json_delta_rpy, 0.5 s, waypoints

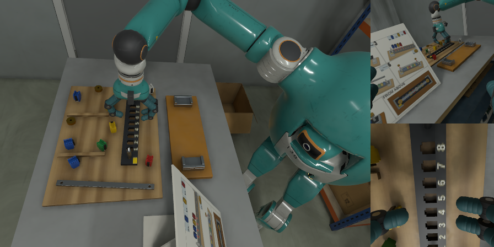R 452 -450 902, 0 -1 -100, -76 65 -1, 50, tips 0 -34 131, 12 33 132, -12 33 132. L 419 159 1069, 15 -97 -20, -96 -9 -28, 126, tips 0 75 145, 12 -74 147, -12 -74 147. Base. Camera 716 -93 1439, -53 -34 -78, -68 72 15

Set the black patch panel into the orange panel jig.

{"right": {"position": {"x": -1.6, "y": -4.2, "z": -46.0}, "rotation": {"roll": 0.5, "pitch": 0.2, "yaw": -1.0}, "thumb": {"thumb_x": 0.0, "thumb_y": 0.2, "thumb_z": 0.1}, "index": {"index_x": 0.0, "index_y": 0.1, "index_z": -0.1}, "middle": {"middle_x": 0.0, "middle_y": 0.1, "middle_z": -0.1}}, "left": {"position": {"x": 0.0, "y": -0.1, "z": 0.0}}, "base": {"forward": 0.0, "left": 0.1, "turn_left": 0.0}}
